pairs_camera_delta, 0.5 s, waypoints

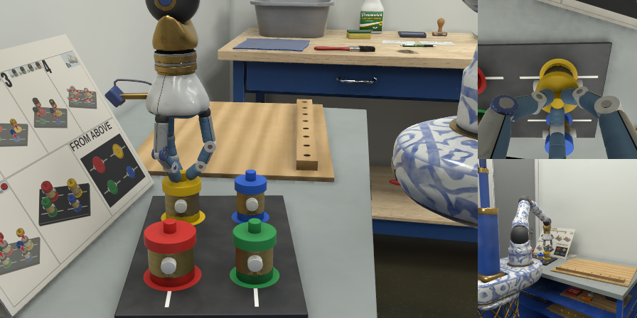R -87 17 865, 1 95 32, 51 -28 81, 10, tips 0 -13 146, 11 6 146, -12 7 146. Base. Camera 399, 0 -94 -34

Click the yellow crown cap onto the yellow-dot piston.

position x=+0 y=-4 z=-1 rotation rx=+0.0 ry=-0.5 rz=-0.1 grip=+3 thumb thumb_x=+0 thumb_y=-1 thumb_z=+0 index index_x=+1 index_y=+1 index_z=+0 middle middle_x=-1 middle_y=+1 middle_z=+0 | base forward=+0 left=+0 turn_left=+0.0
